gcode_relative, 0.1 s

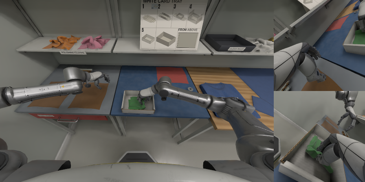R 515 -47 32, 0 8 -100, 4 100 8, 0, tips 18 44 133, 25 59 135, 6 61 136, -11 55 131. L 622 253 121, 14 -10 -99, -81 56 -17, 64, tips 12 -11 134, 25 -91 135, 7 -91 135, -11 -91 131. Base. Head 0 50. Camera 132 1 630, 64 0 -77, 0 -100 0

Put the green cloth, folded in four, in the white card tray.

T1 G91 G1 X0.0 Y-0.7 Z0.0 A-0.8 B0.1 C0.0 S11.7
T1 M100 (thumb) -2.0 -18.1 4.1
T1 M100 (index) 0.9 13.0 2.1
T1 M100 (middle) 0.1 10.0 1.0
T1 M100 (ring) 0.0 11.3 0.0
T2 G91 G1 X0.0 Y0.0 Z0.0 A0.0 B0.0 C0.0 S64.1
